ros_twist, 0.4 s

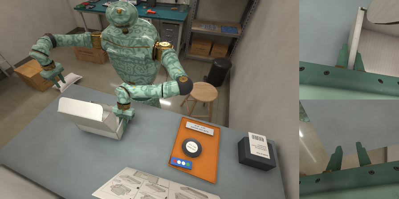R 484 -313 943, 0 2 -100, 100 -3 0, 33. L 579 160 843, 49 6 -87, 10 -100 -2, 9. Base. Camera 887 460 1534, -60 -26 -75, -37 93 -3

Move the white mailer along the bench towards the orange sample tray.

right_twist: {linear: {x: 0.000, y: 0.001, z: 0.000}, angular: {x: 0.00, y: 0.00, z: 0.00}}
right_gripper: {position: 0.033}
left_twist: {linear: {x: 0.000, y: 0.001, z: 0.000}, angular: {x: 0.00, y: 0.00, z: 0.00}}
left_gripper: {position: 0.000}
cmd_vel: {linear: {x: -0.034, y: 0.227}, angular: {z: -0.074}}
